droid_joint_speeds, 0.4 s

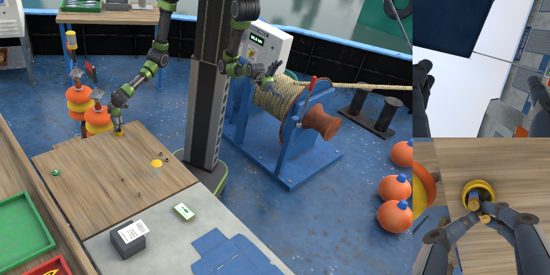R joints 8 6 70 -35 -86 -69, 461 -331 863, 5 5 -100, 38 92 7, 1, tips 0 -9 145, 12 9 146, -12 11 146. L joints 44 -20 141 1 -35 -1, 403 524 1431, 59 55 58, 43 40 -81, 126, tips 0 75 145, 12 -74 147, -12 -74 147. Torso joints 838. Base. Camera 1811 741 2178, -73 -27 -63, -42 90 10

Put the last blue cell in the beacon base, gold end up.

[0.00, 0.00, 0.00, 0.00, 0.00, 0.00, 0.40, 0.000, -0.138, 0.023, 0.000, 0.133, 0.016, 0.000, 0.127, 0.021, 0.00, 0.00, 0.00, 0.00, 0.00, 0.00, 0.00, 0.000, 0.000, 0.000, 0.000, 0.000, 0.000, 0.000, 0.000, 0.000, 0.000, 0.000, 0.000, 0.000]
